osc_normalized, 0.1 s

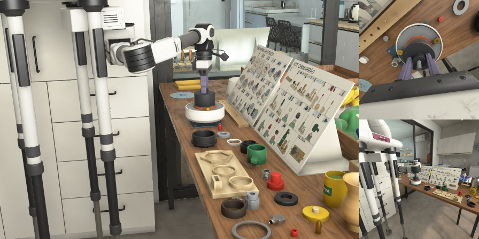R 516 -200 139, 0 0 -100, -61 -79 0, 36. Base. Camera -273 -1662 527, 40 87 -29, 90 -43 -3

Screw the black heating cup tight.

[-0.002, 0.001, 0.000, -0.001, 0.006, 0.332, 0.35, 0.000, 0.000, 0.000]
